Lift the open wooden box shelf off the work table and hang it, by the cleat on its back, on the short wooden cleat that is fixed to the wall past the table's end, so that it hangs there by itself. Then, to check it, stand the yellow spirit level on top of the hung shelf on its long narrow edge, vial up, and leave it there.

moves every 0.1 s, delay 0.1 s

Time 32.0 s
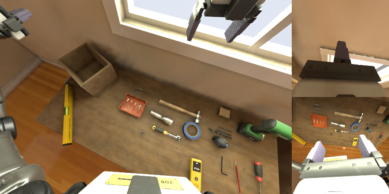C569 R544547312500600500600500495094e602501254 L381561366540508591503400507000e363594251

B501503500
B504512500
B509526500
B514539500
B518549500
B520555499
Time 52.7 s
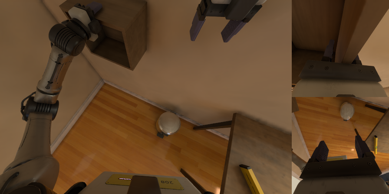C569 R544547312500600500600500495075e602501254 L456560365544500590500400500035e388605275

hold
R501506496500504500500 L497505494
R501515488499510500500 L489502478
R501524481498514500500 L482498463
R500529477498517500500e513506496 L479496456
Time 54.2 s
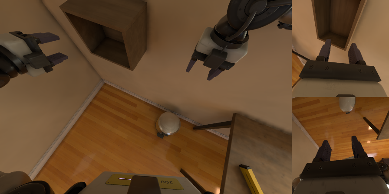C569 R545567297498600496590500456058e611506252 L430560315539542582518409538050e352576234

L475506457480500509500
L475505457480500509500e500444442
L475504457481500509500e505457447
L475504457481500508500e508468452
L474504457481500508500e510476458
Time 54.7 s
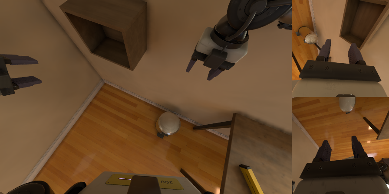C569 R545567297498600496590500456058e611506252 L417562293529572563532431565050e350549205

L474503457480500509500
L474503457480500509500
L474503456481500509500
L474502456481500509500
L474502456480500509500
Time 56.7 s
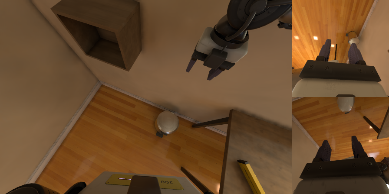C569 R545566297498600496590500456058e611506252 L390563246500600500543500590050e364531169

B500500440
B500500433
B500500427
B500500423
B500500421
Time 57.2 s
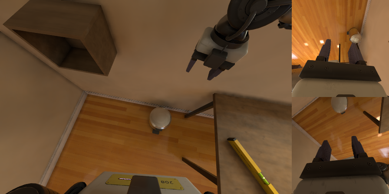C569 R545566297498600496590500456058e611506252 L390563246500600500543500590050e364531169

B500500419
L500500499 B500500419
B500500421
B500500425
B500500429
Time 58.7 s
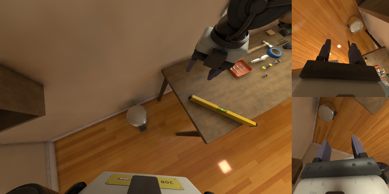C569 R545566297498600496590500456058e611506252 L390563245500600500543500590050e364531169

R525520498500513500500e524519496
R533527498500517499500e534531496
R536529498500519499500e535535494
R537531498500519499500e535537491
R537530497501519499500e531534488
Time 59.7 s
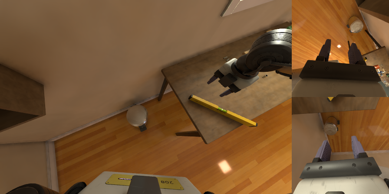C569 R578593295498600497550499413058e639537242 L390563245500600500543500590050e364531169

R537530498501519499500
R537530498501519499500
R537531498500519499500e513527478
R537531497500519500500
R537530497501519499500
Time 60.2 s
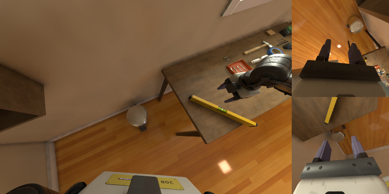C569 R598609294498600499516499401058e647553231 L390563245500600500543500590050e364531169

R538530498501519499500
R537530498500519499500
R537530498500520499500
R537531498501519499500
R535535497501518499500
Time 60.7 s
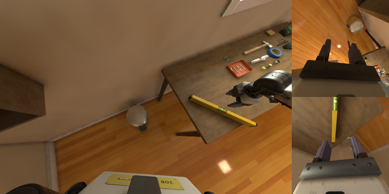C569 R618626293499600499480499402058e651562221 L390564245500600500543500590050e364531169

R532539497500516499500
R524543498500513500500e500513501 Le500500499
R517544500501509500500
R510545499501505499500
R504541500
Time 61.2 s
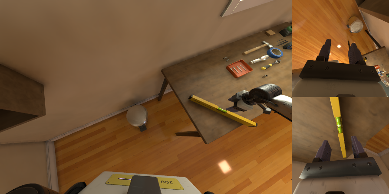C569 R633647292499600500455500411058e651568220 L390564245500600500543500590050e365531169

R501533500
R500524500500500500500
R500513500
hold
hold
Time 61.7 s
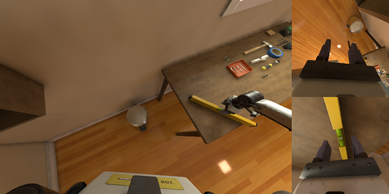C569 R634663292500600500454500411058e650571226 L390563245500600500543500590050e365531169

hold
hold
R502510497500501500496
R504521495
R503525495
R501522498
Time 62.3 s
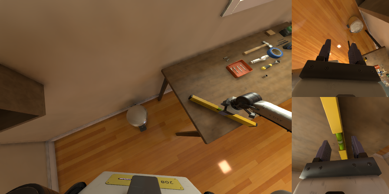C569 R635667291500600500453500412057e649572227 L390564245500600500543500590050e364531169

R500519500
R500515500
R500509500
hold
hold
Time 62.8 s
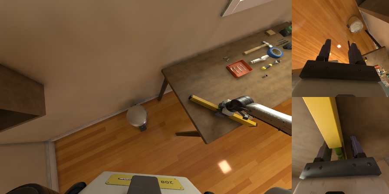C569 R635676291500600500453500412054e648576231 L390563245500600500543500590050e365531169

R500499500500500501460
R500499500500500501460
R500500500500500500460
hold
hold
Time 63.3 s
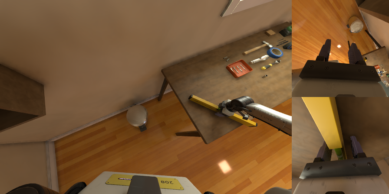C569 R635676291499600500453500412053e648576231 L390564245500600500543500590050e365531169

R500500499500500500460
R500500499500500500465
hold
R500500500
hold
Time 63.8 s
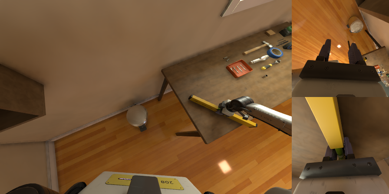C569 R635676291500600500453500412022e648576231 L390564245500600500543500590050e364531169

R500497500
R500483500
R500466501
R501454501
R501450501
R498448502
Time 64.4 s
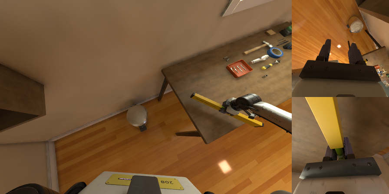C569 R635665290500600500453500412022e650572224 L390563245500600500543500590050e365531169

R494449502
R488450503
R483451504
R476453506
R471455507
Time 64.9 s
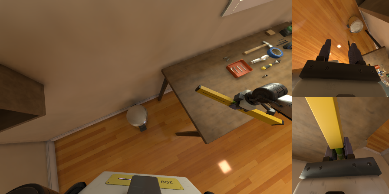C569 R630638291500600500453500412022e652568216 L390563245500600500543500590050e365531169

R466457508500499500500
R463459509
R462460509500499501500e495485521
R462460509500499501500e494484523
R462460508e492482525
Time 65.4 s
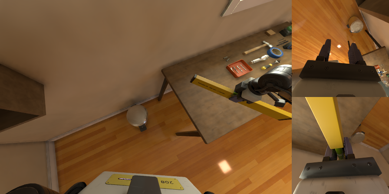C569 R613616295500600500453500412022e650563223 L390564245500600500543500590050e365531169

R462460508
R462459508
R462460509500499501500
R462460509
R462460508500499500500
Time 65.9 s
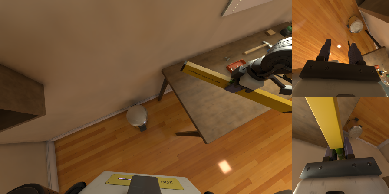C569 R592595299500600500454500411022e645553237 L390563245500600500543500590050e365531169

R462461508e480474528
R462461508500499500500e478472527
R463460508e476473526
R462460508e475474524
R462461509e472474523
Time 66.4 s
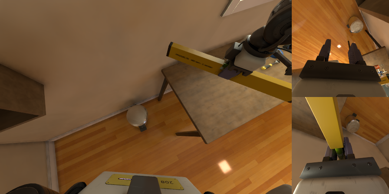C569 R572574303500600500455500411022e634540251 L390564245500600500543500590050e365531169

R462460508500499501500e470473521
R462460508e469473519
R463461508500499500500
R466464507
R470468506
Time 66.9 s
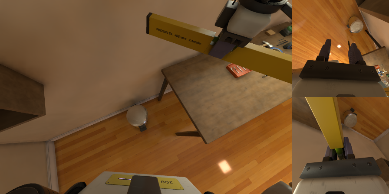C569 R552553307500600500456500410022e618525263 L390563245500600500543500590050e365531169

R477475505
R484483504
R491490502
hold
hold
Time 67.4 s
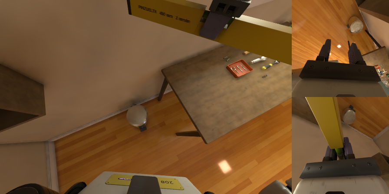C569 R541542309500600500456500410022e607519267 L390563245500600500543500590050e365531169

hold
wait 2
B498504505
B495510515
B490518526
B487526537
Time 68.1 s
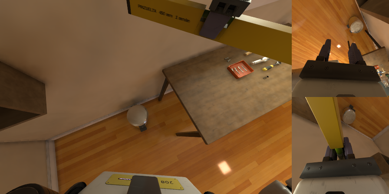C569 R541542309500600500456500410022e606519267 L390564245500600500543500590050e364531169

B484534546
B482541556
B481548563
B481554570
B482560574
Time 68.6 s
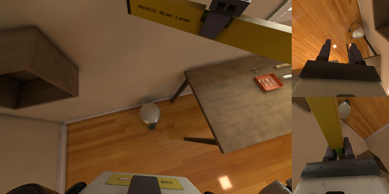C569 R541542309500600500456500410022e607519267 L390564245500600500543500590050e364531169

B485564578
B489567580
B492568581
B496567580
B500564578
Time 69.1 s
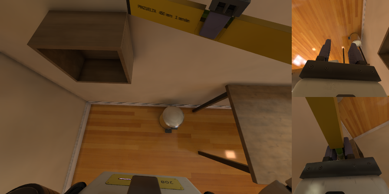C569 R540542309500600500456500410022e607519267 L390563245500600500543500590050e365531169

B504560573
B507555567
B509549561
B510541554
B509533544
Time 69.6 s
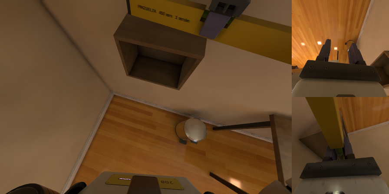C569 R540542309500600500456500410022e607519267 L390563245500600500543500590050e365531169

B508525534
B506517523
B503509513
hold
hold
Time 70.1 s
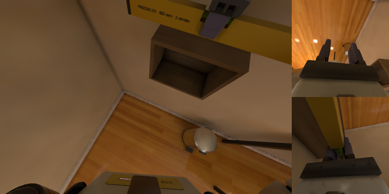C569 R540542309500600500456500410022e607519267 L390563245500600500543500590050e365531169

hold
hold
hold
R505500511
R510502523500499500500
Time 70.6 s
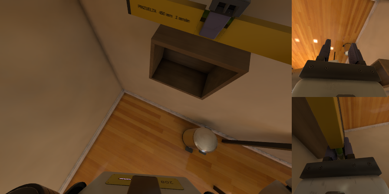C569 R540542309500600500456500410022e607519267 L390563245500600500543500590050e365531169

R513507530
R514512530
R512516523
R508518515
R504516508
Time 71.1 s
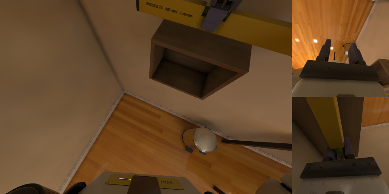C569 R547547322500600499457499410022e606524271 L390563245500600500543500590050e365531169

R501515503
R500512500
R500511500
R500506500
R500505500500500500536
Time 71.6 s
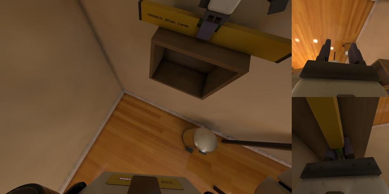C569 R547555324500600500457500410022e608527272 L390563245500600500543500590050e365531169

hold
hold
hold
hold
hold
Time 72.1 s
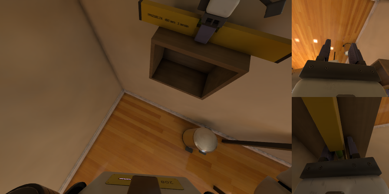C569 R547556324500600500457500410042e608528272 L390563245500600500543500590050e365531169

R500499500
hold
R500497500
R500486500e496490497
R500472500
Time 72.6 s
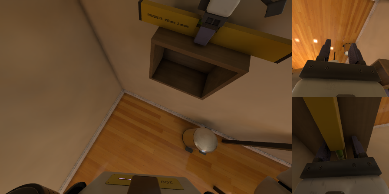C569 R547556324500600500457500410058e608528272 L390563245500600500543500590050e365531169

R500464500
R499462499e488475492
R494465489e490473488
R490471478e494473484
R485482468e499477481
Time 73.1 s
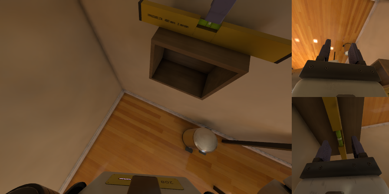C569 R546538322500600500457500410058e603517268 L390563245500600500543500590050e365531169

R481489461e502481482
R482494462e503488486
R484495467
R488497475
R492497483
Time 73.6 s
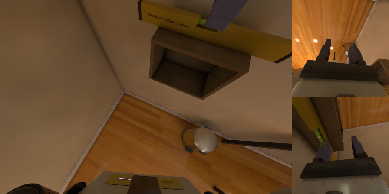C569 R538532304500600500457500410058e603508260 L390563245500600500543500590050e365531169

R496498491
hold
hold
hold
hold
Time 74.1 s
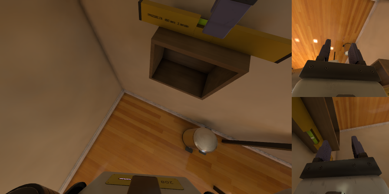C569 R536531300500600500457500410058e603507259 L390563245500600500543500590050e365531169

hold
hold
hold
hold
hold
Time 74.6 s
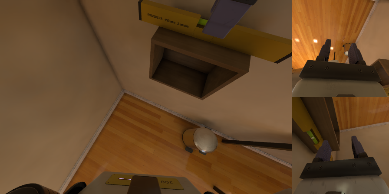C569 R536531300500600500457500410058e603507259 L390563245500600500543500590050e365531169

done
